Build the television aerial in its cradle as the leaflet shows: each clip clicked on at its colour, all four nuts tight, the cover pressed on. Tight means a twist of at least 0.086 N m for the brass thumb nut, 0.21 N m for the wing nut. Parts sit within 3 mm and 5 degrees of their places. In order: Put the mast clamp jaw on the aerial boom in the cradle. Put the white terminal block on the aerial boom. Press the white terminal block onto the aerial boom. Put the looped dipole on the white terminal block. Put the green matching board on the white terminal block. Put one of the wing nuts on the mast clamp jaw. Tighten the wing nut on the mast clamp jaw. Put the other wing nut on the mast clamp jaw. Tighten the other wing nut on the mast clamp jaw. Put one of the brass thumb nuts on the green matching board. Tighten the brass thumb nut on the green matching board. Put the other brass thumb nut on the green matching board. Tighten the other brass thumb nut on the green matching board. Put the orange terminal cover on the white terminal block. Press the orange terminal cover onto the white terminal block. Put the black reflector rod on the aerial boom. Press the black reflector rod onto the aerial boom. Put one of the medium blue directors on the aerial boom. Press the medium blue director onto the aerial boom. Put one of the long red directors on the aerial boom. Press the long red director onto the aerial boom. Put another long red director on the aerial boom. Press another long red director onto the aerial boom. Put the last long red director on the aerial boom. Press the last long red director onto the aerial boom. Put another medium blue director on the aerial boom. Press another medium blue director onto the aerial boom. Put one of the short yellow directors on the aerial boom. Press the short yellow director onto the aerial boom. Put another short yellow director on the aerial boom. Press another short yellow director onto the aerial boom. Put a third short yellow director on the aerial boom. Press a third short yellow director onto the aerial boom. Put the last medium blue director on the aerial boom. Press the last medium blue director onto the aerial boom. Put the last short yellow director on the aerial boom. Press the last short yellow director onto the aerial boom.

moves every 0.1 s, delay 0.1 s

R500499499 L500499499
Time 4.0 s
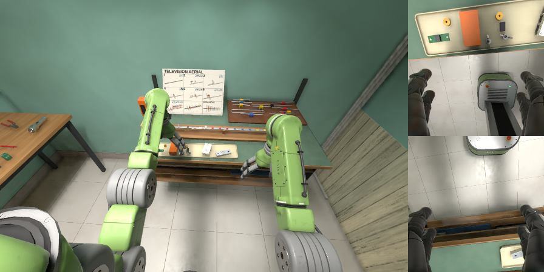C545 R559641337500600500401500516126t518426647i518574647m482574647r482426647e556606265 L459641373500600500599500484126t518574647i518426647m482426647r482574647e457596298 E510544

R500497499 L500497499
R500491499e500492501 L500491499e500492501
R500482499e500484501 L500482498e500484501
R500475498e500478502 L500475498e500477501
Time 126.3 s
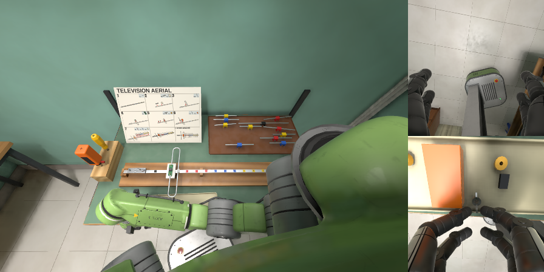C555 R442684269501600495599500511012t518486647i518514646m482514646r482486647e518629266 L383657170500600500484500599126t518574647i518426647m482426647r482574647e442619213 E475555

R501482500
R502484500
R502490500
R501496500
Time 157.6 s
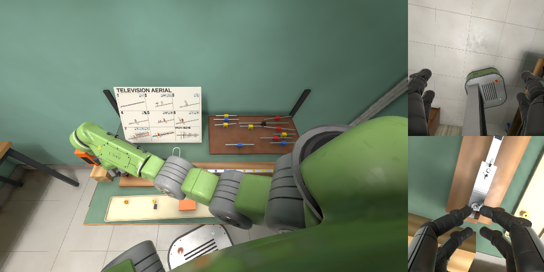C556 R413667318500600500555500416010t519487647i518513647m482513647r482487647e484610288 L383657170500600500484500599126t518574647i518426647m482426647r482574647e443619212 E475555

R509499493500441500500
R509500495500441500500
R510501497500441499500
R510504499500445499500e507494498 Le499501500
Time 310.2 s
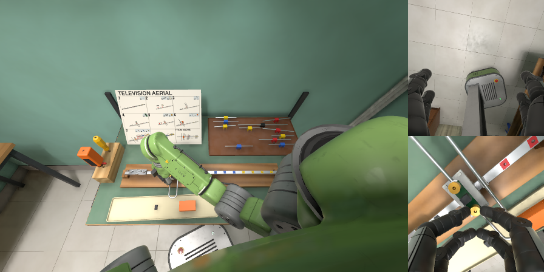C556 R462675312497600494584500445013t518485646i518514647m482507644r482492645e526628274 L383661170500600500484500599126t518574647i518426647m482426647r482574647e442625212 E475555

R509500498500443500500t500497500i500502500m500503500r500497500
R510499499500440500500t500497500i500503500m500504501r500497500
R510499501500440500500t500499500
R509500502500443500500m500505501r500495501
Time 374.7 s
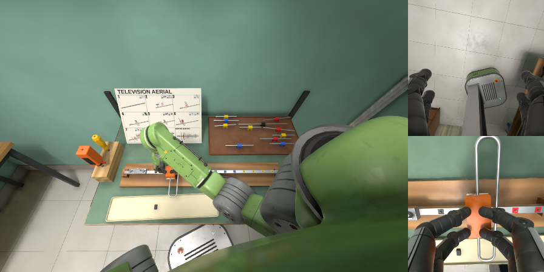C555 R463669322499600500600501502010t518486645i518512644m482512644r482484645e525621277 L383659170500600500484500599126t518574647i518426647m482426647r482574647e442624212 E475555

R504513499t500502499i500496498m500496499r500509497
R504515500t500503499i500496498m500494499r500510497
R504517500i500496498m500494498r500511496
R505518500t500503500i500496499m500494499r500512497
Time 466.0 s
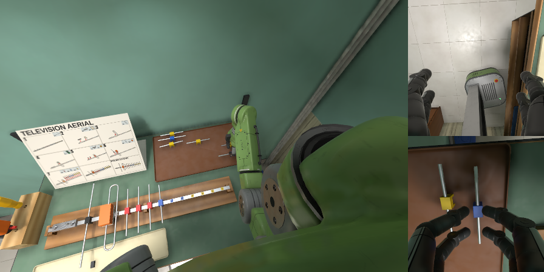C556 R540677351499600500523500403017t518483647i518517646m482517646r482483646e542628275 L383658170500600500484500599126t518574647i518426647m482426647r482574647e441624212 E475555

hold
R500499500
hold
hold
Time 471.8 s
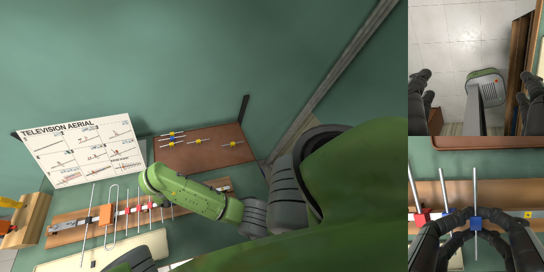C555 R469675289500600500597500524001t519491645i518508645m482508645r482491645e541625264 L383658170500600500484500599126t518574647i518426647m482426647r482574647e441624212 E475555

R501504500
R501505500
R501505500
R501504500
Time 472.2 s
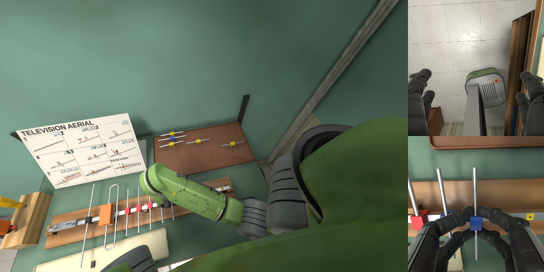C556 R469677289500600500597500524001t519491645i518508645m482508645r482491645e541626264 L383658170500600500484500599126t518574647i518426647m482426647r482574647e441624212 E475555

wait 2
Rt500505498i500494497m500494497r500506497
Rt500501500i500499500m500499500r500501500
Rt500499500i500501500m500501500r500499500
Rt500498500i500501500m500501500r500498500
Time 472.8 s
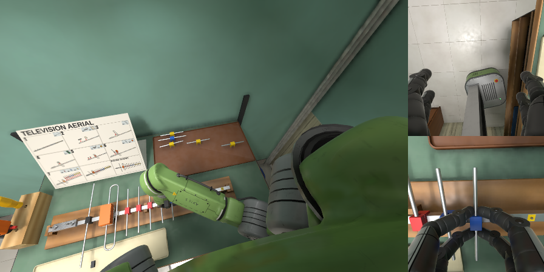C555 R469677289499600500597500524003t519491646i518510645m482510645r482490645e541626264 L383658170500600500484500599126t518574647i518426647m482426647r482574647e441624212 E475555

Rt500497500i500502500m500502500r500497500
Rt500497500i500503500m500503500r500497500
Rt500492501i500508501m500509501r500491501
Rt500490501i500511502m500511502r500490502
Rt500493501i500511502m500511502
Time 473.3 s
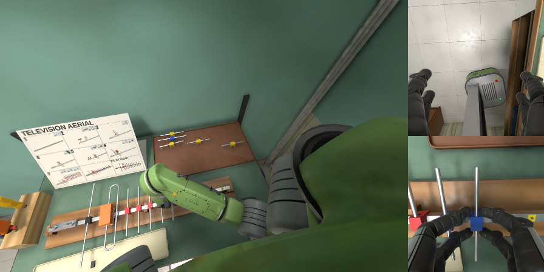C555 R469677289500600500597500524014t519485646i518514645m482515646r482485645e541626264 L383658170500600500484500599126t518574647i518426647m482426647r482574647e441624212 E475555

Rt500498500i500505501m500504501r500497501
R501497500i500501500m500499500
R501494500i500498500m500498500r500501500
R501492500
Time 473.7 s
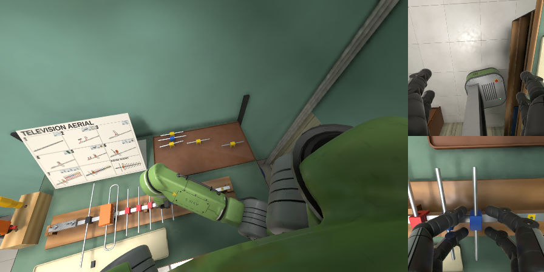C555 R469676289500600500597500524025t519480646i518521647m482520647r482480647e541626264 L383658170500600500484500599126t518574647i518426647m482426647r482574647e441624212 E475555

R501491500
R501492500
hold
hold
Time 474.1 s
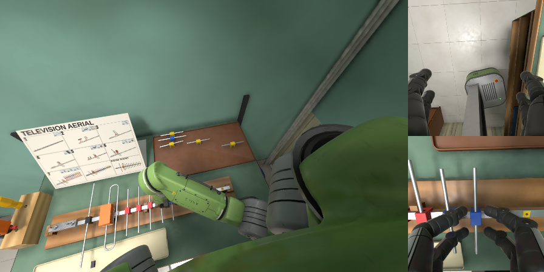C555 R469673289500600500597500524023t519480646i518520647m482520647r482481646e541625264 L383658170500600500484500599126t518574647i518426647m482426647r482574647e441624212 E475555

hold
R501500500498500500500t500504500i500495500m500494500r500505500
R501499499496500499500
R501498498495500499500t500504500i500495500m500494500r500505500
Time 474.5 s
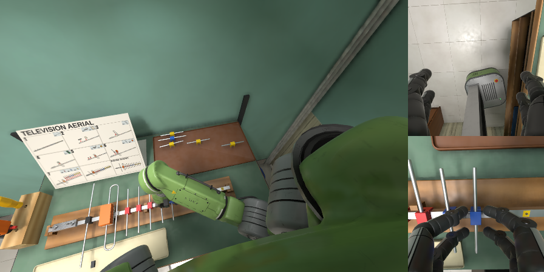C555 R469673289500600497597500524017t519483646i518516647m482516647r482484647e540625265 L383658170500600500484500599126t518574647i518426647m482426647r482574647e441624212 E475555

R501498497495500499500t500504500i500494500m500494500r500505500
R501498497495500499500t500504500i500495500m500494500r500505500
R501498498494500499500t500504500i500494500m500494500r500505500
R502498498494500499500t500504501i500494500m500494500r500505500
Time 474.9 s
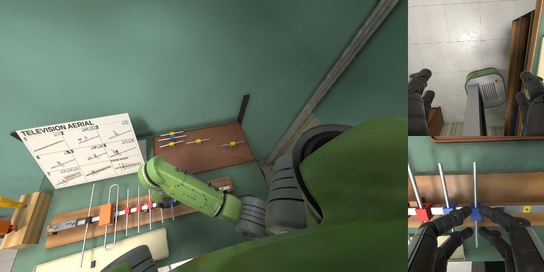C555 R469672287502599490597501524007t519488646i518511647m482509647r482489647e538623265 L383658170500600500484500599126t518574647i518426647m482426647r482574647e441624212 E475555

R502498498495500499500t500504501i500494500m500495500r500505500
R502498498495500499500t500505500i500495500r500505500
R502498497495500499500i500498499m500498499r500502499
R502498497494500499500t500506497i500492496m500491496r500508496
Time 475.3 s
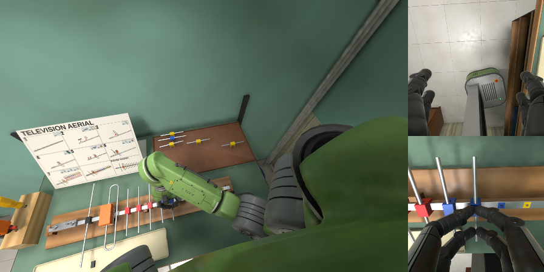C556 R469672286504598482597501524000t519492647i518506647m482506648r482493647e537622266 L383658170500600500484500599126t518574647i518426647m482426647r482574647e441624212 E475555

R501498497494500498500t500506497i500491496m500490495r500509496
R501499499496500499500t500504498i500493498m500493497r500506498
R501503499i500494498
R502505499
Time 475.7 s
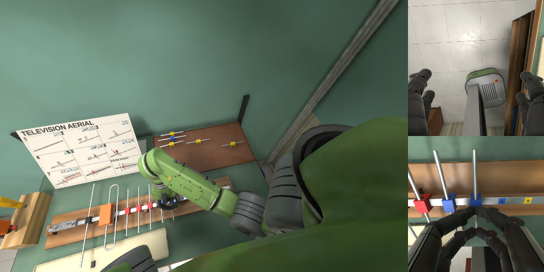C556 R470672285505597476597501523000t519493646i518505647m482505647r482493647e536621267 L383658170500600500484500599126t518574647i518426647m482426647r482574647e441624212 E475555

R501505500
R501507500
R502509500t500510496i500486494m500485493r500514494
R502511500499500499500t500516492i500478488m500477487r500523488
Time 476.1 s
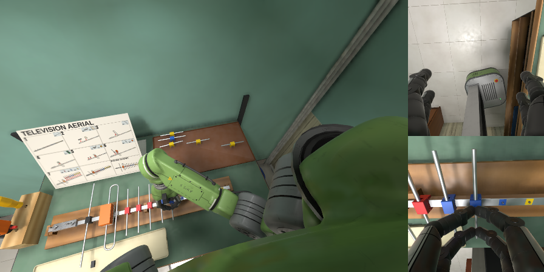C555 R469673285504597477597501523000t519493646i518505646m482505647r482493647e535622267 L383658170500600500484500599126t518574647i518426647m482426647r482574647e441624212 E475555

R501512500t500517491i500475486m500475485r500525486
R500500501500500500500
R502500500499500499500t500516492
hold
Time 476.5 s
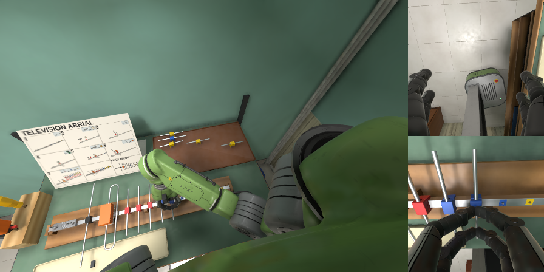C555 R469672285505597477597501523000t519494646i518504646m482504646r482494646e536622267 L383658170500600500484500599126t518574647i518426647m482426647r482574647e441624212 E475555

R501500500499500500500
hold
hold
R504496506500503499500
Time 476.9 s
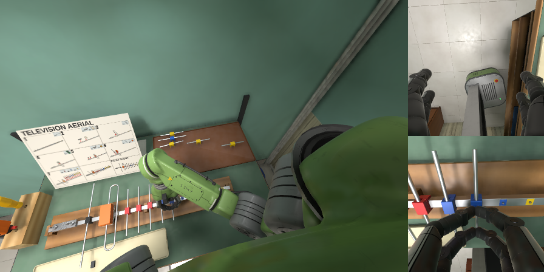C555 R469672285505597477597501523000t519494646i518504646m482504646r482494646e535622267 L383658170500600500484500599126t518574647i518426647m482426647r482574647e441624212 E475555

R507492515501508498500t500512493i500481489m500480488r500519489
R510492529503515497500t500502497i500495496m500495495r500506495
R514497541504522496500t500492500i500509500m500509500r500492500
R516500549505526495500t500490501i500513501m500512501r500489501
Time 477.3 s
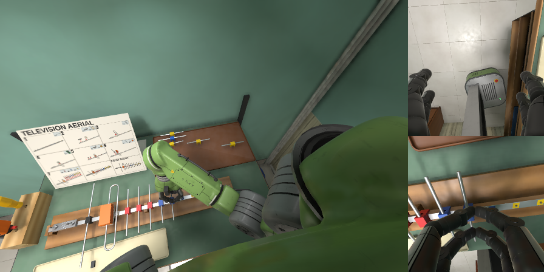C555 R472670294504598478600497507000t519493645i518504645m482505646r482494645e535620268 L383658170500600500484500599126t518574647i518426647m482426647r482574647e441624212 E475555

R517503553505527495500
R517504555506528496500
R517504554506529496500m500503500
R518504554506529496500
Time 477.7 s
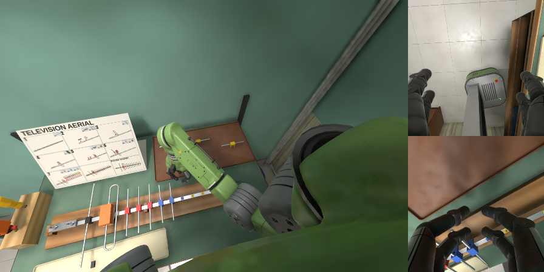C556 R479672319503599484592491462017t519483647i518517647m482516647r482483647e532622275 L383658170500600500484500599126t518574647i518426647m482426647r482574647e441624212 E475555

R518504554506529497500
R517504554506529498500
R517504554506529498500
R518504555506529498500
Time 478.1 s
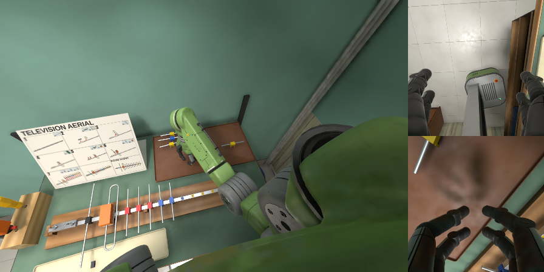C556 R486674342501599490568492427018t519483647i518517647m482517647r482483647e528624285 L383658170500600500484500599126t518574647i518426647m482426647r482574647e441624212 E475555

R517503554507529499500
R516504550506528500500
R515504545505525500500
R511506534504518500500
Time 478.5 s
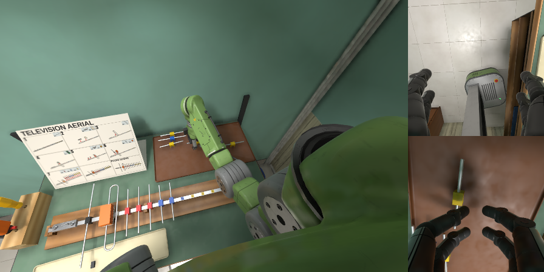C556 R492676361500600496538496408018t519483647i518517647m482517647r482483647e527625294 L383658170500600500484500599126t518574647i518426647m482426647r482574647e441624211 E475555

R507506521504512500500
R503504509
hold
hold
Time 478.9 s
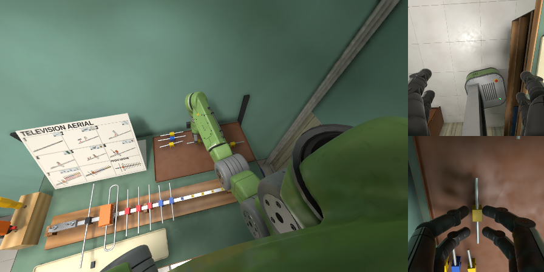C556 R494678369500600499524499403018t519483647i518517647m482517647r482483647e526626300 L383658170500600500484500599126t518574647i518426647m482426647r482574647e441624211 E475555

hold
hold
hold
R501506499
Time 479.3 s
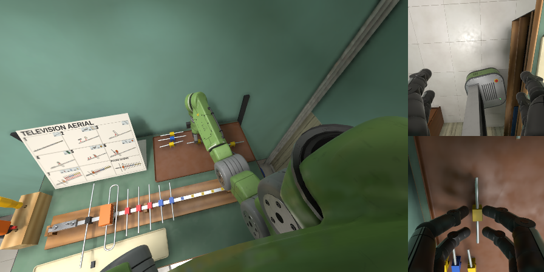C556 R494678369500600500524500403018t519483647i518517647m482517647r482483647e526626300 L383658170500600500484500599126t518574647i518426647m482426647r482574647e441624211 E475555

R501513497
R502515497
R501513498500501500500
R501508499
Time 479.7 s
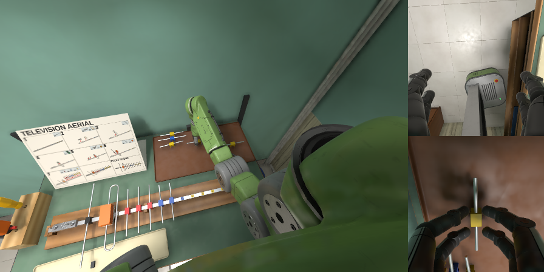C556 R494683368500600499524499403018t519483647i518517647m482517647r482483647e526628299 L383658170500600500484500599126t518574647i518426647m482426647r482574647e441624211 E475555

hold
hold
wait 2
Rt500503500i500497500m500497500r500503500
R501499500t500505500i500495500m500495500r500505500
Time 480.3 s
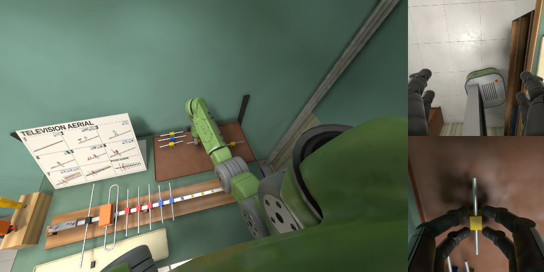C556 R494684368500600499523499403017t519484647i518517647m482517647r482483647e526628299 L383658170500600500484500599126t518574647i518426647m482426647r482574647e441624211 E475555

Rt500505500i500495500m500495500r500505500
Rt500505500i500495500m500495500r500505500
R501499499t500503499i500495498m500495498r500505498
Rt500506497i500490496m500490496r500511496
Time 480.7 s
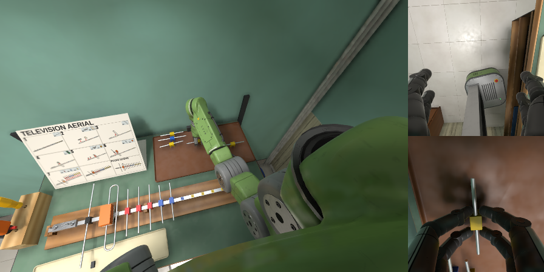C556 R494684368500600499523499403007t519489647i518512647m482511647r482488647e526628299 L383658170500600500484500599126t518574647i518426647m482426647r482574647e441624211 E475555

Rt500510495i500485493m500485493r500515493
Rt500511495i500485493m500485493r500515493
Ri500486494
Rm500486494r500515493
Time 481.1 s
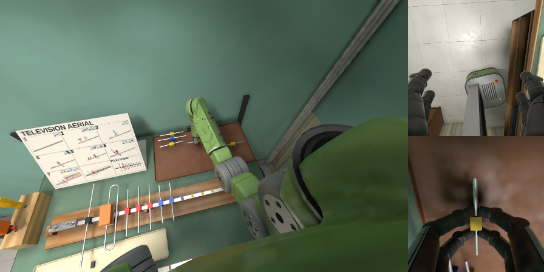C556 R494684368500600499523499403001t519492645i518509645m482508645r482491645e526628299 L383658170500600500484500599126t518574647i518426647m482426647r482574647e441624211 E475555

hold
hold
R500493493500504500500
R500487485500509500500
